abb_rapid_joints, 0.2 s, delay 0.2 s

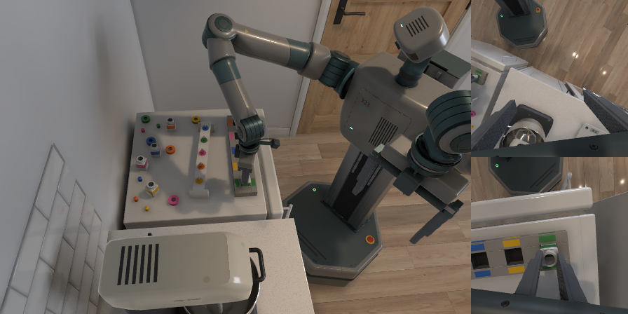R joints 115 41 -124 124 -83 66 -54, 497 -209 924, 0 0 -100, 77 64 0, 27. L joints 146 32 -114 81 -46 106 -135, 538 235 1351, 0 0 -100, 0 100 0, 128. Torso joints 674. Base. Camera 993 278 1940, -41 -45 -79, -77 64 3
T_ROB_R: MoveAbsJ [115.1,41.1,-124.0,124.0,-83.2,66.0,-54.2], vmax, fine, tool0;
T_ROB_R: g_MoveTo 26.7;
T_ROB_L: MoveAbsJ [146.0,32.3,-114.2,81.3,-46.2,106.2,-134.8], vmax, fine, tool0;
T_ROB_L: g_MoveTo 128.0;
Set_torso [674.5];
Set_base [0.0,0.0,0.0];

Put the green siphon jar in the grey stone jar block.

T_ROB_R: MoveAbsJ [114.8,41.1,-124.1,124.1,-83.6,65.8,-54.0], vmax, fine, tool0;
T_ROB_R: g_MoveTo 17.6;
Set_base [-0.1,0.1,0.0];
